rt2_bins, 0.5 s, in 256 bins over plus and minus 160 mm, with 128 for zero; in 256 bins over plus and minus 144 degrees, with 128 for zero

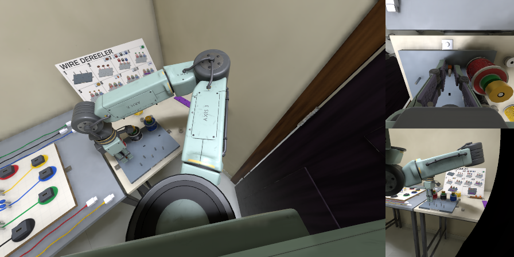R 513 233 815, 0 0 -100, 84 55 0, 18. Base. Head -10 54. Camera 228 -12 1338, 58 -10 -81, -17 -99 0

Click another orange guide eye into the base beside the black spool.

0 138 125 188 128 128 128 210 128 128 128 128 128
